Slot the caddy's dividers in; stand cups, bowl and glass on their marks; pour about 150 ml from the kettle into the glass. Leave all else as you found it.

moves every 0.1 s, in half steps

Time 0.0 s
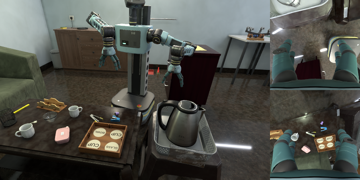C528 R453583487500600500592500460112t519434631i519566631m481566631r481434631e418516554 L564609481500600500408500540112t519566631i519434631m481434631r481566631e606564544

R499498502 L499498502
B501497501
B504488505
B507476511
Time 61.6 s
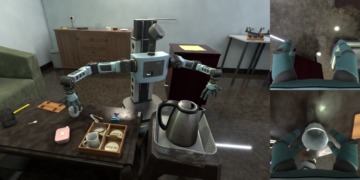C528 R386658466500600501416500555071t519456631i519544631m481544631r481457631e410606538 L663662525500600500406500465112t519566631i519434631m481434631r481566631e650618599

hold
R501502503
hold
hold
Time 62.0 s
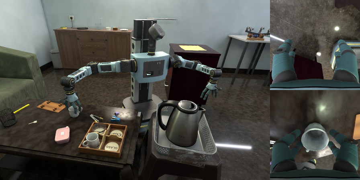C528 R386659466500600501416500555071t519456631i519544631m481544631r481457631e411606538 L663663525500600500406500465112t519566631i519434631m481434631r481566631e650618599

hold
Rt500513500i500488500m500488500r500512500
hold
Rt500512500i500488500m500488500r500512500
Rt500499500i500500499m500495500r500505500
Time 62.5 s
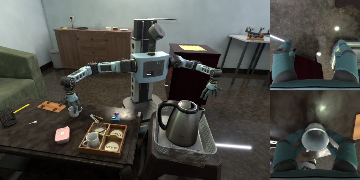C528 R386659466500600501416500555054t519466631i519536631m481535631r481466631e411606538 L663663525500600500406500465112t519566631i519434631m481434631r481566631e650618599

Rt500502500i500497500
Rt500508499i500488498m500489498r500510498
Rt500514497i500480496m500481496r500518496
Rt499515497i500478495m500479495r500521495
R500486500i500479496
R500464500t499513498
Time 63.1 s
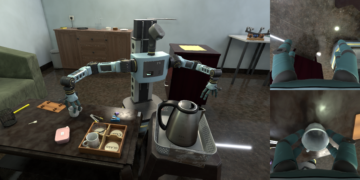C528 R386658466500600501416500555051t519468631i519535631m481534631r481468631e411606538 L663662525500600500406500465112t519566631i519434631m481434631r481566631e650618599

R511440494
R529420481
R556422466499498502500
R581440452
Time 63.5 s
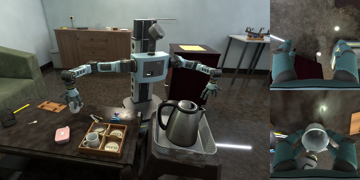C528 R392646463499600500416499554051t519467631i519535631m481534631r481468631e410603536 L663662525500600500406500465112t519566631i519434631m481434631r481566631e650618599

R600464440500496500500
R609480434
R614486432
R614488432499496497500
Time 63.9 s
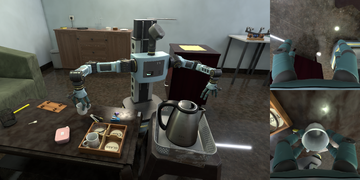C528 R410642452499600501415499553051t519467631i519535631m481533631r481468631e410601528 L663663525500600500406500465112t519566631i519434631m481434631r481566631e650618599

R614488432
R614488432498496499500
R614488432500496500500
R614488432500496500500
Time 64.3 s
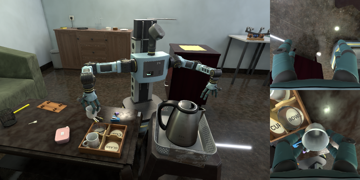C528 R429640440499600501414499551051t519467631i519535631m481533631r481468631e412599515 L663663525500600500406500465112t519566631i519434631m481434631r481566631e650618599

R614488432
R614488432499496497500
R614488432
R614488432498496499500
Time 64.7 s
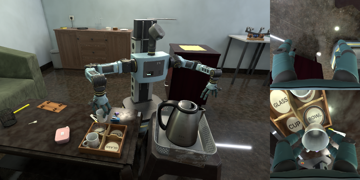C528 R448639429500600501413499549051t519467631i519535631m481533631r481468631e418597500 L663663525500600500406500465112t519566631i519434631m481434631r481566631e650618599

R611490433498496499500e559482413
R608494436498496499500
R588502448
R559518465498498499500
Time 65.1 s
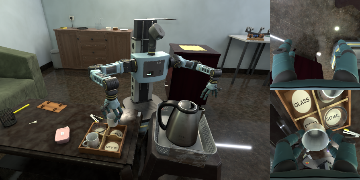C528 R465639419500600501412499548051t519467631i519535631m481533631r481468631e428594486 L663663525500600500406500465112t519566631i519434631m481434631r481566631e650618599

R531524482
hold
hold
hold
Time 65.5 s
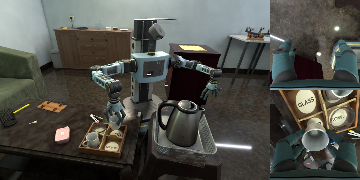C528 R468642417500600500412500547051t519467631i519535631m481533631r481468631e430595483 L663663525500600500406500465112t519566631i519434631m481434631r481566631e650618599

hold
R497516501
R499534502
R499550502
R499558504
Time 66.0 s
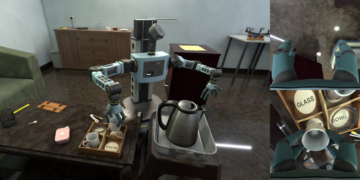C528 R468646417500600500412500547051t519467631i519535631m481533631r481468631e430596483 L663663525500600500406500465112t519566631i519434631m481434631r481566631e650618599

R499556502
R499550502
R499540502
R499530502
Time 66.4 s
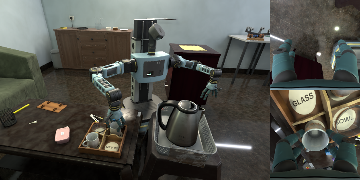C528 R468655417500600500412500547051t519467631i519535631m481533631r481468631e430598484 L663663525500600500406500465112t519566631i519434631m481434631r481566631e650618599

hold
hold
R499502502
hold
hold
R500498500
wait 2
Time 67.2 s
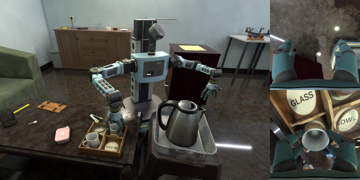C528 R468657417500600500412500547051t519467631i519535631m481534631r481468631e430598484 L663663525500600500406500465112t519566631i519434631m481434631r481566631e650618599

hold
R499500502t500508499i500487498m500487498r500512498
Rt500501500i500498500m500498500r500502500
Rt500498500i500502500m500502500r500498500
Rt500496500i500504500m500504500r500496500
Rt500492500i500508500m500508500r500491500
Rt500490500i500510500m500510500r500489500
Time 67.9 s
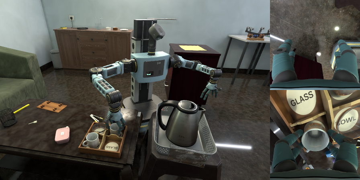C528 R467657417500600500412500547063t519461631i519541631m481539631r481462631e429598484 L663663525500600500406500465112t519566631i519434631m481434631r481566631e650618599

Rt500493500i500505500m500507500r500492500
Rt500497500m500503500r500496500
R500490500i500499500r500499500
R500468500
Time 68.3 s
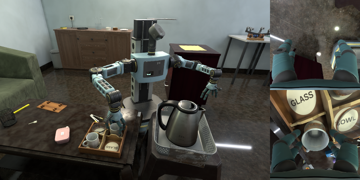C528 R467657417500600500412500547072t519456631i519544631m481544631r481456631e429598484 L663663525500600500406500465112t519566631i519434631m481434631r481566631e650618599

R500438500
R501404503
R512384507500498500500
R537384516497496501500
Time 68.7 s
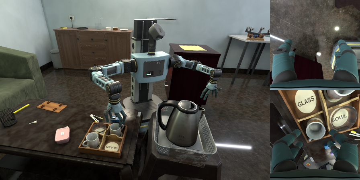C528 R469641418500600500412500547071t519456631i519544631m481544631r481456631e430596484 L663663525500600500406500465112t519566631i519434631m481434631r481566631e650618599

R565400527497492503500
R593428538495490502500
R611452547492488503500
R622468551492488503500e534480472
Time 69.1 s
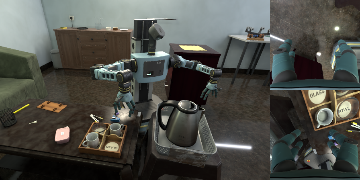C528 R484629424498600496409500542071t519456631i519544631m481544631r481456631e433592481 L663663525500600500406500465112t519566631i519434631m481434631r481566631e650618599

R626474552492488503500
R627476549493488502500
R628476545491488501500
R630476541491488501500
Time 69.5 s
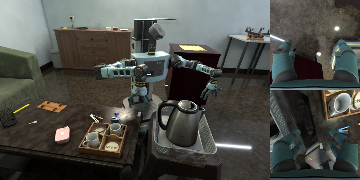C528 R505625432497599491407500535071t519456631i519544631m481544631r481456631e441589475 L663663525500600500406500465112t519566631i519434631m481434631r481566631e650617599

R632476535491486501500
R632476529491486501500
R633476523491486501500e603472465
R634476519491488501500e611468472
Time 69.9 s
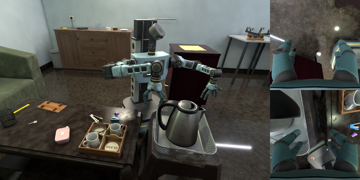C528 R527621436496599485404500528071t519456631i519544631m481544631r481456631e456585468 L663663525500600500406500465112t519566631i519434631m481434631r481566631e650617599

R634476515491488501500
R634476508490488503500
R635476505490486503500
R636476503489486502500
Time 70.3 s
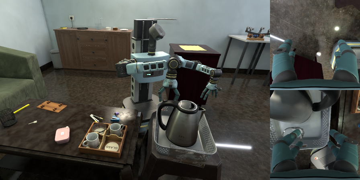C528 R550617438495598480402499521071t519456631i519544631m481544631r481456631e477580465 L663663525500600500406500465112t519566631i519434631m481434631r481566631e650618599

R628484502489488500500
R613508502491490501500
R587532501492492499500
R553548501
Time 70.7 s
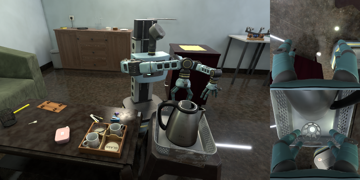C528 R569619439495597476401499516071t519456631i519544631m481544631r481456631e497579468 L663663525500600500406500465112t519566631i519434631m481434631r481566631e650618599

R524546499496496499500
R507532498
hold
hold
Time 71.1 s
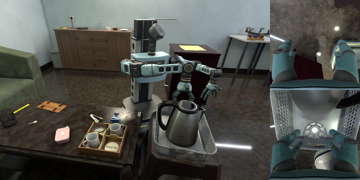C528 R571624438496597475401499514071t519456631i519544631m481544631r481456631e499582468 L663663525500600500406500465112t519566631i519434631m481434631r481566631e650618599

hold
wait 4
R496498500
hold
hold
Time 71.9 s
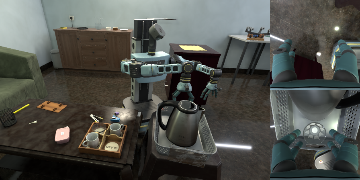C528 R570624438496597475401499514071t519456631i519544631m481544631r481456631e498582468 L663663525500600500406500465112t519566631i519434631m481434631r481566631e650618599

hold
R499514497t500497500i500503500m500503500r500497500
R500530494499502497500t500493500i500507500m500507500r500493500
R500544494
R499550497
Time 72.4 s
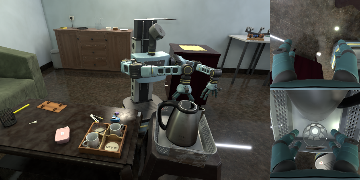C528 R571628437496597474401500515082t519451631i519549631m481549631r481452631e498584467 L663663525500600500406500465112t519566631i519434631m481434631r481566631e650618599

R498548499500500500500
R497544501
R497536501
R498528499
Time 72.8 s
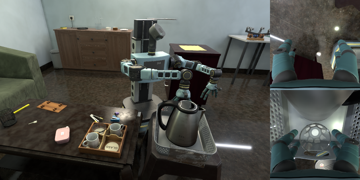C528 R571636437496597475401500515085t519449631i519550631m481550631r481450631e498587467 L663663525500600500406500465112t519566631i519434631m481434631r481566631e649618599

R498518499
hold
hold
hold
R497498501t500506500i500494500m500494500r500506500
